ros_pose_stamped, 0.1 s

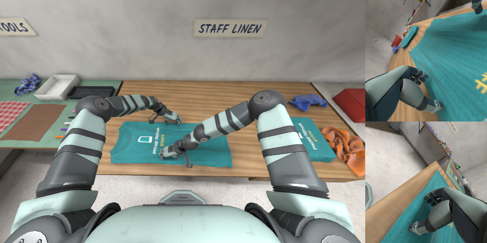R 344 65 837, 0 0 -100, 2 100 0, 64, tips 13 1 105, 18 77 105, 3 77 105, -10 78 102. L 560 64 840, 1 0 -100, 3 100 0, 63, tips 13 -2 105, 18 -77 105, 3 -77 105, -10 -78 102. Base. Head 0 55. Camera 128 1 1489, 57 0 -82, 0 -100 0
right_pose: {position: {x: 0.3438, y: 0.0654, z: 0.8366}, orientation: {x: -0.011, y: -1.000, z: -0.001, w: 0.002}}
right_gripper: {position: 0.0636}
right_thumb: {thumb_x: 0.0126, thumb_y: 0.0010, thumb_z: 0.1045}
right_index: {index_x: 0.0176, index_y: 0.0772, index_z: 0.1053}
right_middle: {middle_x: 0.0034, middle_y: 0.0772, middle_z: 0.1052}
right_ring: {ring_x: -0.0105, ring_y: 0.0782, ring_z: 0.1023}
left_pose: {position: {x: 0.5604, y: 0.0640, z: 0.8395}, orientation: {x: 0.015, y: 1.000, z: -0.001, w: 0.007}}
left_gripper: {position: 0.0630}
left_thumb: {thumb_x: 0.0128, thumb_y: -0.0016, thumb_z: 0.1046}
left_index: {index_x: 0.0177, index_y: -0.0772, index_z: 0.1052}
left_middle: {middle_x: 0.0034, middle_y: -0.0771, middle_z: 0.1052}
left_ring: {ring_x: -0.0104, ring_y: -0.0780, ring_z: 0.1021}
base: {forward: 0.0000, left: 0.0000, turn_left: 0.000}
head: {pan: 0.001, tilt: 0.960}

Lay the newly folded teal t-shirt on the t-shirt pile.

right_pose: {position: {x: 0.3437, y: 0.0654, z: 0.8368}, orientation: {x: -0.011, y: -1.000, z: 0.000, w: 0.002}}
right_gripper: {position: 0.0641}
right_thumb: {thumb_x: 0.0127, thumb_y: 0.0007, thumb_z: 0.1049}
right_index: {index_x: 0.0177, index_y: 0.0773, index_z: 0.1060}
right_middle: {middle_x: 0.0034, middle_y: 0.0770, middle_z: 0.1051}
right_ring: {ring_x: -0.0106, ring_y: 0.0788, ring_z: 0.1023}
left_pose: {position: {x: 0.5613, y: 0.0640, z: 0.8387}, orientation: {x: 0.015, y: 1.000, z: -0.001, w: 0.007}}
left_thumb: {thumb_x: 0.0128, thumb_y: -0.0015, thumb_z: 0.1047}
left_index: {index_x: 0.0177, index_y: -0.0774, index_z: 0.1052}
left_middle: {middle_x: 0.0033, middle_y: -0.0772, middle_z: 0.1051}
left_ring: {ring_x: -0.0105, ring_y: -0.0786, ring_z: 0.1021}
base: {forward: 0.0001, left: 0.0000, turn_left: 0.000}
